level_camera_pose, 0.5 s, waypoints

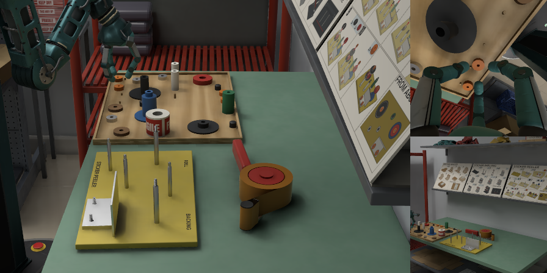R -244 631 1685, 0 100 0, -100 0 -4, 40, tips 0 -28 153, 24 14 152, -25 14 153. Base. Camera 688, 0 44 90, 100 -1 0
R439658671500600500400500496040t500500500i500500500m500500500 B500500500

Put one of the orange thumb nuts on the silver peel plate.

R439666671500600500400500496040t500501500
